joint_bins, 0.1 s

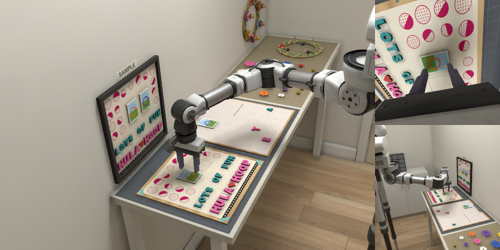R joints 29 81 -92 97 -100 90 -22, 731 184 37, 0 0 -100, 100 1 0, 48. Torso joints 654. Base. Camera 135 1134 929, 44 -72 -54, -87 -48 -7

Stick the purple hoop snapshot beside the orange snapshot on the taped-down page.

136 128 130 129 128 130 121 195 127 128 128 128
